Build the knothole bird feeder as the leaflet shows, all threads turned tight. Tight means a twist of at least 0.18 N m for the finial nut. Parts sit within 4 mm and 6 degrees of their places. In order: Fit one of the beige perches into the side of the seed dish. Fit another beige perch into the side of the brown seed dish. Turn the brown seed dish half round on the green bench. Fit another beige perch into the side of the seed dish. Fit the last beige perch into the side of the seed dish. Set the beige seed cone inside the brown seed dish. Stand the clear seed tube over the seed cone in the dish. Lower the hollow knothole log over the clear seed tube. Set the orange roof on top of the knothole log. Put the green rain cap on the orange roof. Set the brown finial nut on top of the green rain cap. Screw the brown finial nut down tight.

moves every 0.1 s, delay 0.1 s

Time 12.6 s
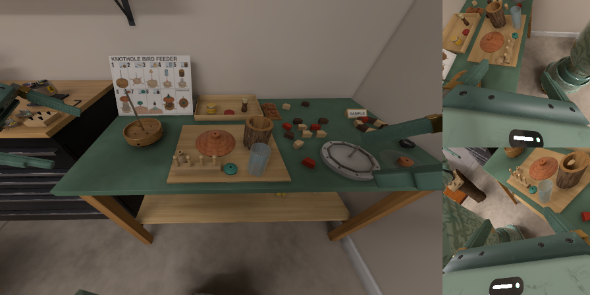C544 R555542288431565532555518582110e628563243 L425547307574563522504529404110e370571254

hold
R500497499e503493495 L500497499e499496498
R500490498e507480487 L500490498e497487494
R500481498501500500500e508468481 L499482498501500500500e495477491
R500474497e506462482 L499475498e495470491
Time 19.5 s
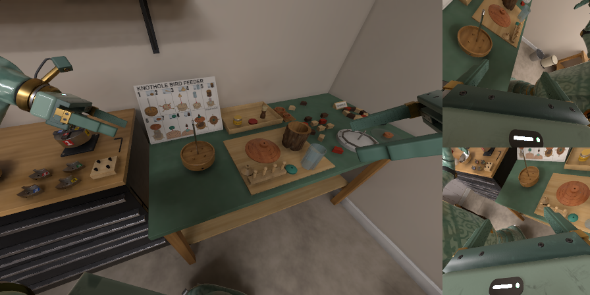C544 R557542298431565532555518582110e634552239 L440557327581558505542448425110e376571272

L533510512464485501500
L536509511463484504500
L538509510463483508500e520493533
L538509508464482511500e519487532
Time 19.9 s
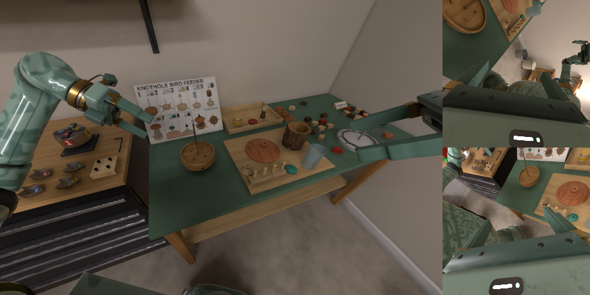C544 R557542298431565532555518582110e634552239 L453561331579561493555424465110e382571282

L538508507466480514500e520483532
L536508506468479518500e521480531
L532508505471477520500e521476529
L527508506474475523500e520472526
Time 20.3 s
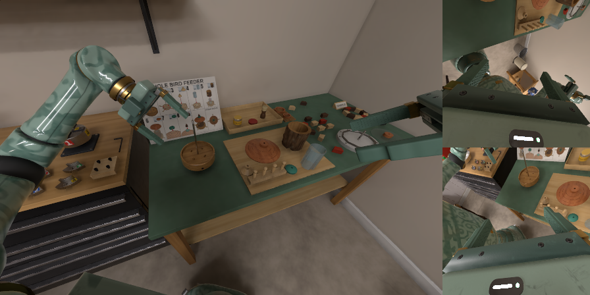C544 R557542298431565532555518582110e633552239 L470566335565573480575440527110e393562299

L522508506478473524500e520469524
L517507507482471525500e518467520
L512506508486469525500e517466517
L505505510490469524500e515464513
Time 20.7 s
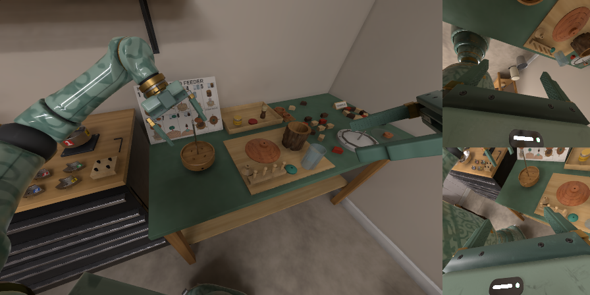C544 R557542298431565532555518582110e633552239 L477569338547586480572475565110e399552306

L500503511493468523500e516466511
L496501513496468522500e515467508
L492500513499470520500e512470505
L490498513501472517500e509472502
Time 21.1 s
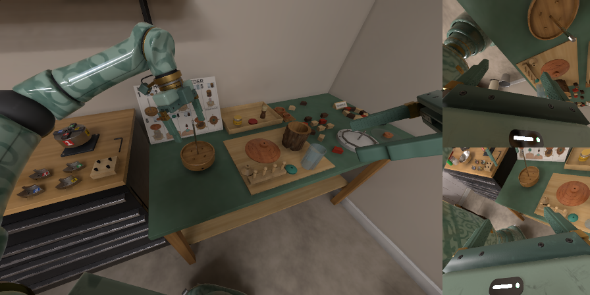C544 R557542298431565532555518582110e633552239 L476570343522597489534503594110e407535311

L488496513502474515500e508472500
L488495512503477513500e507476499
L489495510504480510500e506480499
L491496508504484508500e503485498
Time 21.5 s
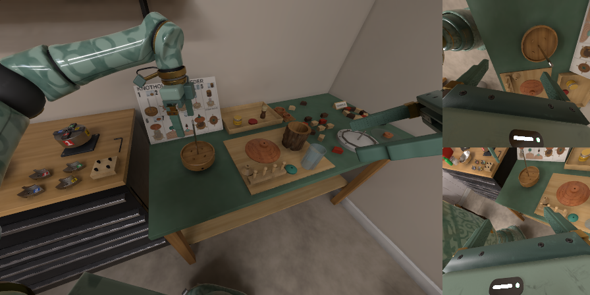C544 R557542298431565532555518582110e633552239 L472569348507600496503504600110e409527311

L492496506503489506500e503490500
L495497503502493503500e503492499
L498498501e500496499
hold
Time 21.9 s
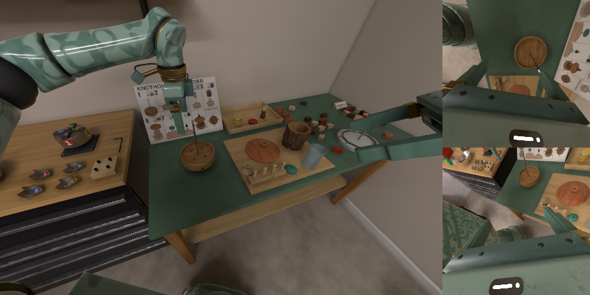C544 R557542298431565532555518582110e633552239 L469568350500600500488500599110e410521310

L499500500500500500500
hold
L500500499
R499499499
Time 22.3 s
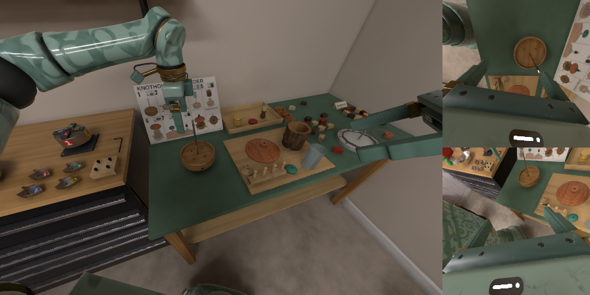C544 R557542298431565532555518582110e633552239 L469568350500600500488500599110e410521310

R496499500501498501500 L500499499
R492497500502496503500e499501502
R486495501504494506500e499501502
R481492501505492508500e499501504
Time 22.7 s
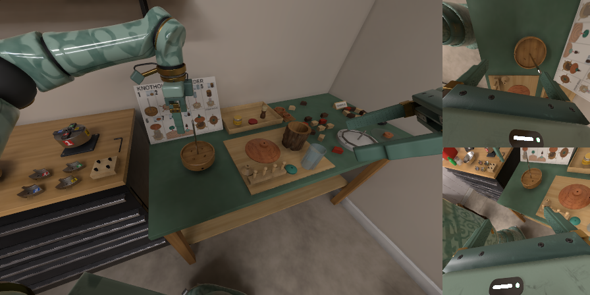C544 R555542298428562531551518584110e633552240 L469568350500600500488500599110e410522310

R477490500506490511500e497503507
R473486501507489513500e497504508
R470483501508489516500e496504509
R469479502509489519500e495505510
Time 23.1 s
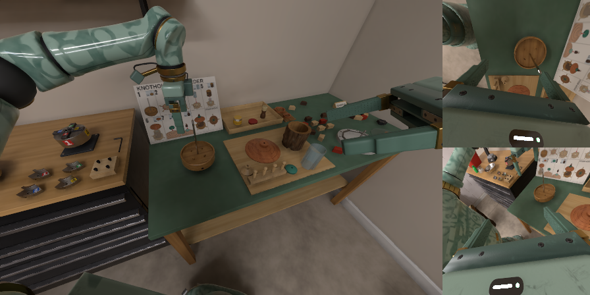C544 R545537299415547524536517592110e632553242 L469568350500600500488500599110e410521310

R469475504509491522500e495506510
R471471507508493525500e494506511
R474469511507497527500e493507512
R478469517505501527500e493507513
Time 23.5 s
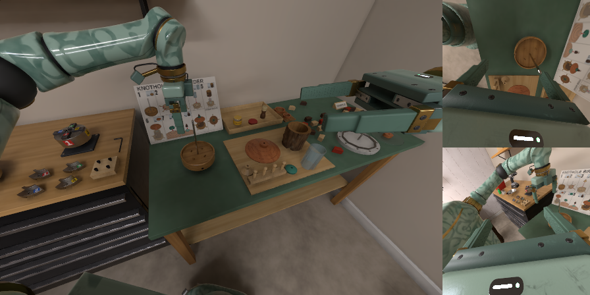C544 R531525302402510517518514597110e629556249 L469568350500600500488500599110e410522310

R482472524503505527500e492507514
R487476532501510526500e491507514
R493484539497515524500e490507514
R497495546493518521500e490507514
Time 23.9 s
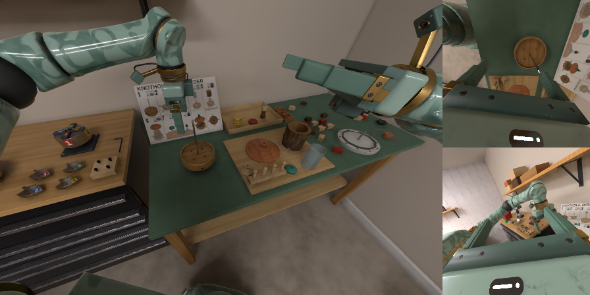C544 R525515315408475529525520595110e626558255 L469568350500600500488500599110e410522310

R499508551490521516500
R501523554487524510500
R502537552484526504500e489505514
R503550547482526497500e489505513
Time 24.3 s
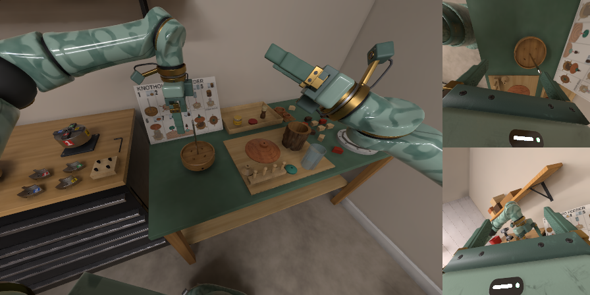C544 R525521334424467557544538581110e622560260 L469568350500600500488500599110e410522310

R503564541480524491500e489504513
R504571533479522486500e489503512
R505575523479519482500e489503512
R505576512479516479500e490502511
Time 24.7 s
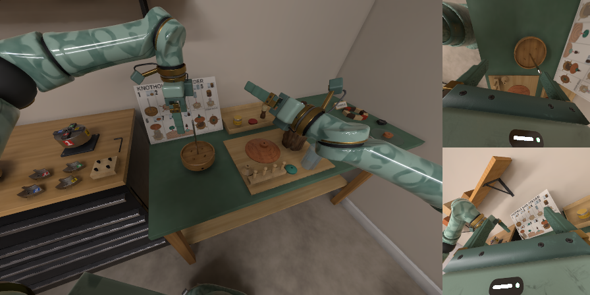C544 R527547350445496584572548550110e617562265 L469568350500600500488500599110e410522310

R507575503480513477500e490501511
R508568496481509476500e491500510
R509561491482506476500e491501509
R509553487484504478500
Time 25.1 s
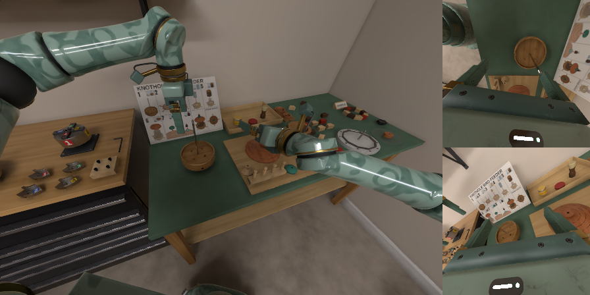C544 R530577350465535587592531525110e613563269 L469568350500600500488500599110e410521310

R509545486487503480500
R509536486489501482500
R508528487490500485500e494501504
R506520490492500489500
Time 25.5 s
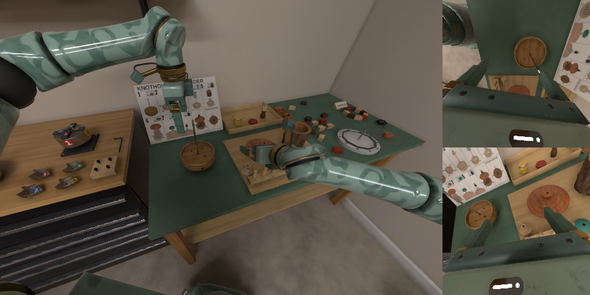C544 R533595345480558579598508519110e611563272 L469568350500600500488500599110e410521310

R504513493495500493500
R502506496498500496500
hold
hold
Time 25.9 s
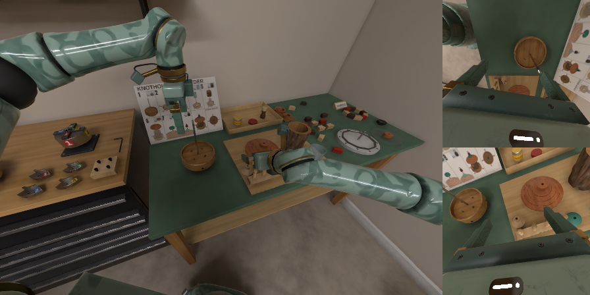C544 R535600343486564575598500519110e609564273 L469568350500600500488500599110e410522310

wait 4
R500499499
hold
hold
hold
R502505493500500500484 L502491505500496500492
R504510485500500500460 L504484512500492500464
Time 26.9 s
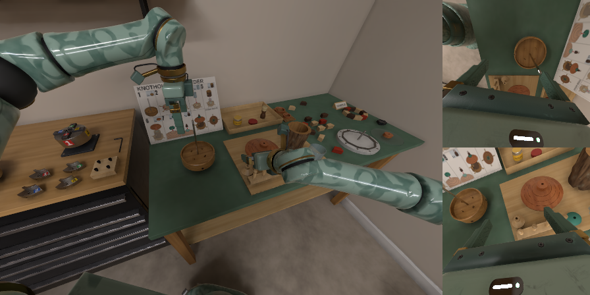C544 R535600342486564575598500519107e609564273 L469568350500600500487500599110e410522310

R505513482500500500468 L506486517500489501500
R504513482500500500476 L506494520500489501460
R503515481 L505504522501490500460
R503515481 L505511521501490500460
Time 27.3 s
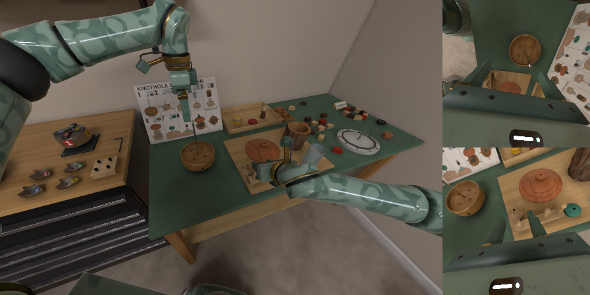C544 R536606335486564575598500519046e612567269 L472564358500600499473501596083e417519312

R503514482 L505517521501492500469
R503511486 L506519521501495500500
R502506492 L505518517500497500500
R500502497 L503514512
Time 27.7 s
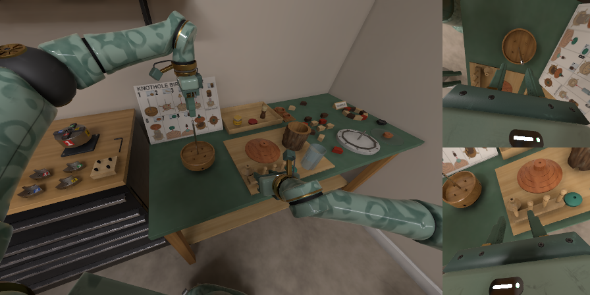C544 R538611329486564575598500519046e614571265 L474571367499600500463500593040e424523315

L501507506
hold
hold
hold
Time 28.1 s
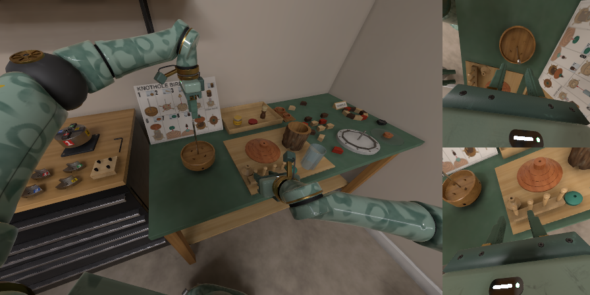C544 R538611328486564575598500519046e614571264 L474574369499600500463500593040e427525316

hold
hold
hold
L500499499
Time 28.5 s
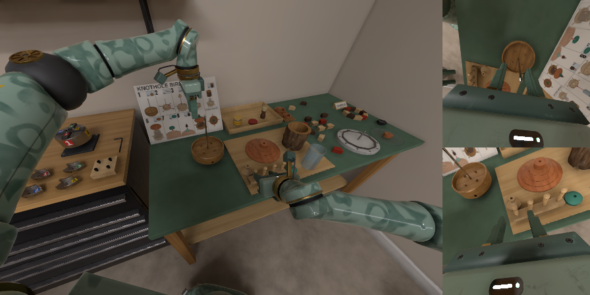C544 R538611328486564575598500519046e614571264 L474574369499600500463500593040e427525316

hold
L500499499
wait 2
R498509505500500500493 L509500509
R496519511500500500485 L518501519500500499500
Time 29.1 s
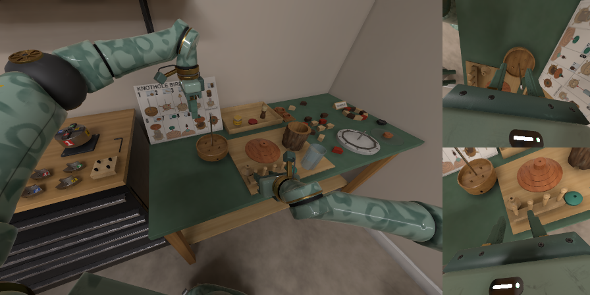C544 R538611328486564575598500519046e613572264 L475574370500600500462500593040e429525317

R496523513 L523502523
R496520512 L522502523500501499500
R495519511 L521501522
R496517511 L518501516500500499500
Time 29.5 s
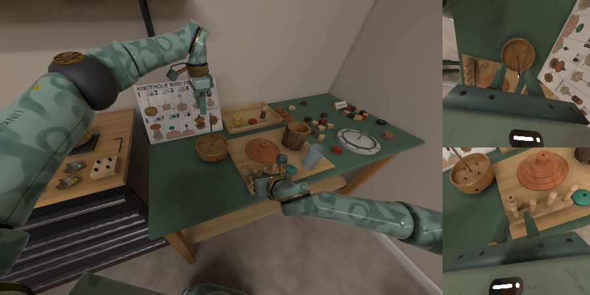C544 R536619333486564575598500519031e610575265 L482574378501600499463501593040e444526317

R497514511 L512500508
R498508507 L505499502501500500500e515502496
hold
hold
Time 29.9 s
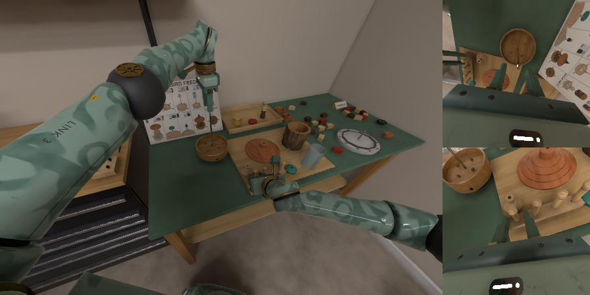C544 R534625338486564575598500519031e607577267 L487574382502600499463501593040e462528315

hold
hold
hold
R499504504500499500500
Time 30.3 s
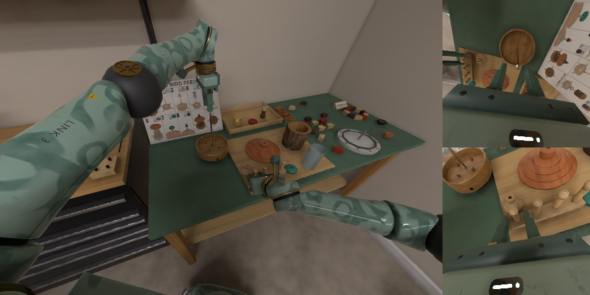C544 R534625338486564575598500519031e607577267 L487574382502600499463501593040e462528315

R498508507
R499506506
hold
L499499499
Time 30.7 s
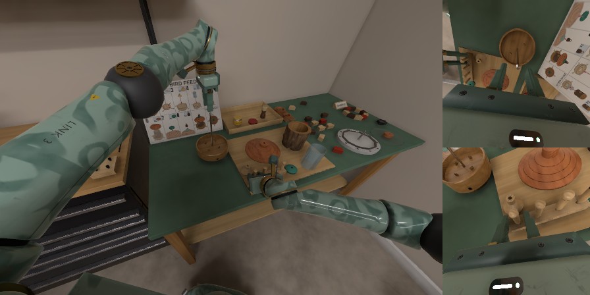C544 R534627340485564575598500520031e606577268 L487574382502600499463501593040e463528315

R500499499500500500469
hold
hold
hold
